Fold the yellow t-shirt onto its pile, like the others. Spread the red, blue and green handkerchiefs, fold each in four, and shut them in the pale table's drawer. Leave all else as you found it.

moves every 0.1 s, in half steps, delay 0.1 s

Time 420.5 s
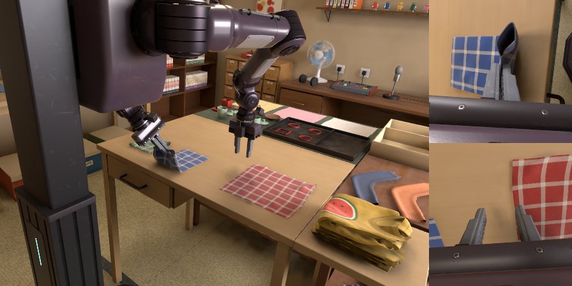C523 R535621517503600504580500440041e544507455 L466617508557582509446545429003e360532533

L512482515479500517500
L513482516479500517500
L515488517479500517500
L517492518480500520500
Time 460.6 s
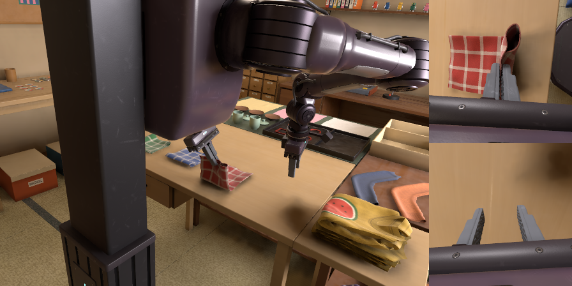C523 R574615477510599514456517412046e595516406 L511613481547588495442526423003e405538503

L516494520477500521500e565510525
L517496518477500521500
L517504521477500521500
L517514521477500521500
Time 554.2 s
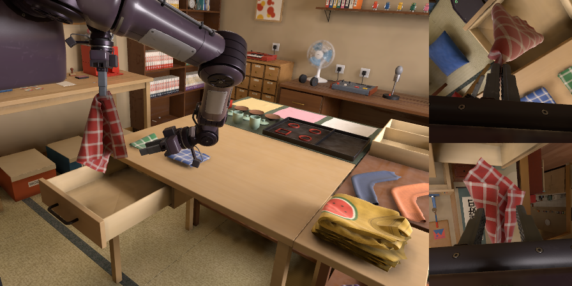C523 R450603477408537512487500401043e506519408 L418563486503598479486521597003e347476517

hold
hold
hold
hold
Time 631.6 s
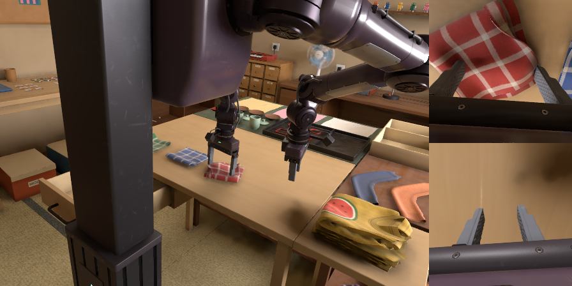C523 R572615471510598514456517412046e597514401 L515633509498600502425497567098e462512512

L498488499500500500500
L496480499
L497476501
L498474499499500502500
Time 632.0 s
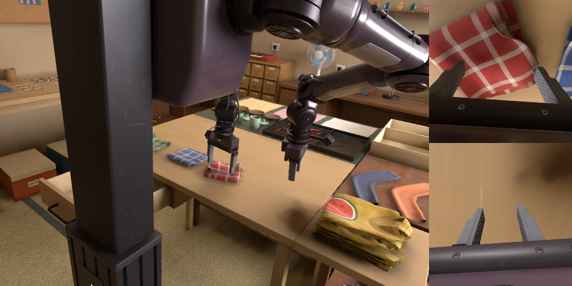C523 R572615471510598514456517412046e597514401 L515630509498600502425497567098e461510513

L497472498497500501500
L497472498498498499500
L495472497502496497500
L493474493502494497462
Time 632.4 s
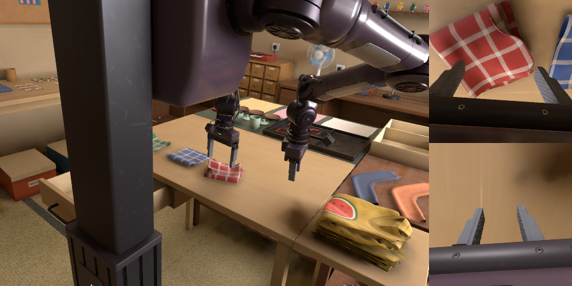C523 R572615471510598514456517412046e597514401 L514624509499600502424498566098e458506515

L489474491502492497500
L489474488505494496500
L487476484505494496500
L485478483502494497500
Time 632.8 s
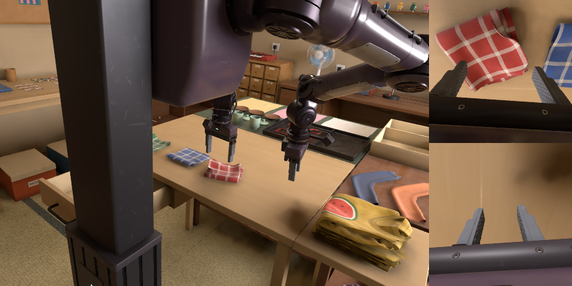C523 R572615471510598514456517412046e597514401 L512618506502600505421498561077e453503517

L483482482502494497500
L483484482502494497500
L485486483502494497500
L487488484
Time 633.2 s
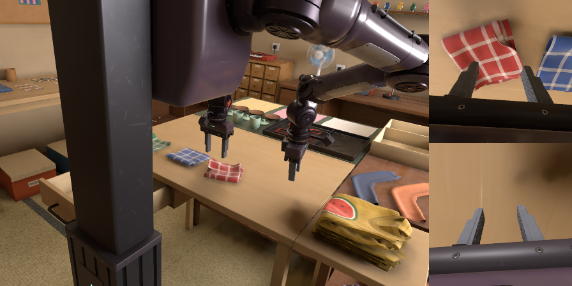C523 R572615471510598514456517412046e597514401 L509615503504600506418500557060e448502518

L492492490501498498500
hold
hold
L504502491499496502460
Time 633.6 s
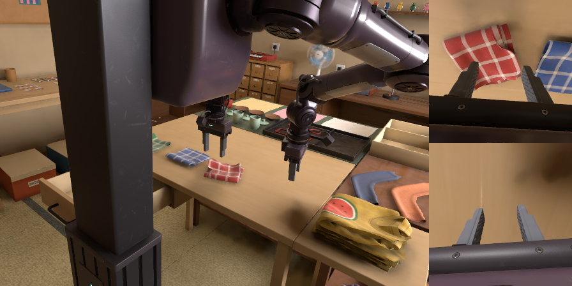C523 R572615471510598514456517412046e597514401 L508614502505600507418500557060e447502518

L506502483499494502460
L509504479499490502460
L511506479498488503500
L510510480498488503500
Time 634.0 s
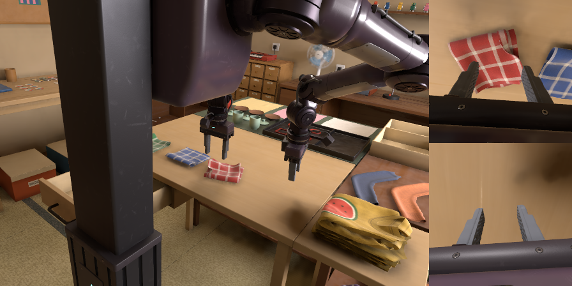C523 R572615471510598514456517412046e597514401 L510615498502600506414499551052e451504517

L510514480498488503463
L509518482498486503500
L508522484499486502500
L505524484498486503500
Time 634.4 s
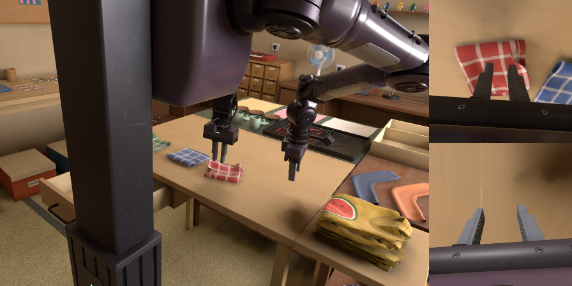C523 R572615471510598514456517412046e597514401 L513620494500600504409498541020e456508515

L506524487498486503500e524516489
L504526491498486503500e521516490
L502526494499488502500
L499528494499492502500
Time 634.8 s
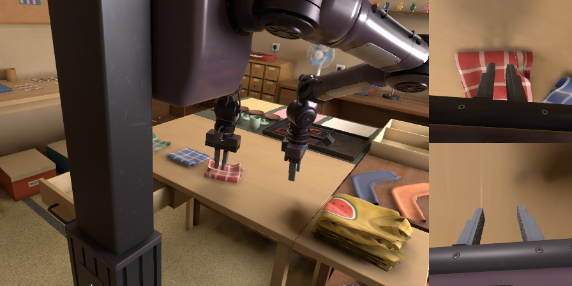C523 R572615471510598514456517412046e597514401 L514626492497600502405496532015e460512513

L498528499500494500500
L498528499
L499526497
L498514499
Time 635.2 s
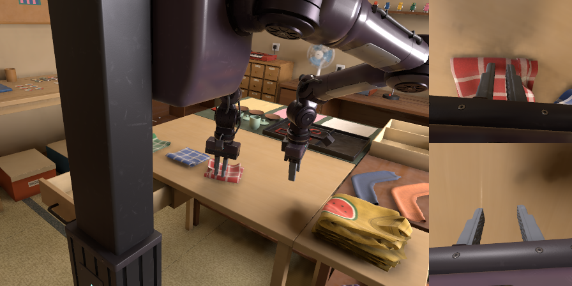C523 R572615471510598514456517412046e597514401 L514632492496600502404496529015e461516511

hold
L498500499
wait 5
L498502499
hold
L498500499500498500509
L497500498
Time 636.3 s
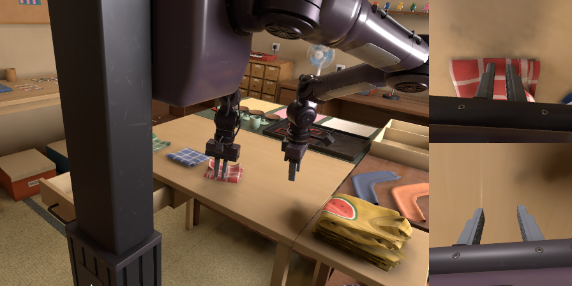C523 R572615471510598514456517412046e597514401 L514633492497600502404496529015e461517511

L496500499500500500517
L492500502
L489502502500500500522
L489502502
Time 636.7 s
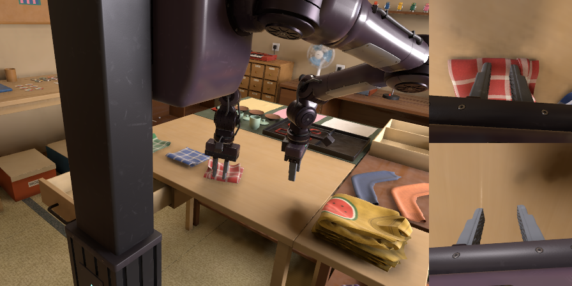C523 R573615471510598514456517412046e597514401 L513633492496600502404496529037e460516511

L490500501500500500509
L487502501
L487502501500500500509
L486502503
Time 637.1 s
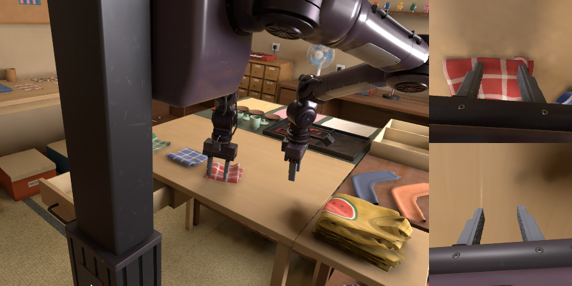C523 R573615471510598514456517412046e597514401 L511633493497600502404496529054e459516512

L487502501500500500510
L487502501
L489500502500500500508
L487502501
